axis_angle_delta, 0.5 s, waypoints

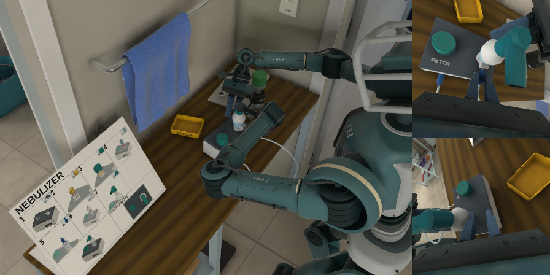R 565 -57 108, -18 60 -78, 95 -8 -29, 22. L 470 -43 105, 48 -24 -85, -2 -97 26, 12. Base. Camera -74 859 1196, 43 -52 -74, -77 -64 1

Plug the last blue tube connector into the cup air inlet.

right position: -1.2 0.1 -0.2; rotation: 0.02 0.68 0.73 2.1; gripper: 2.4
left position: 1.7 0.1 0.1; rotation: -0.08 -0.90 0.43 2.3; gripper: 0.7
base: 0.0 0.0 0.0
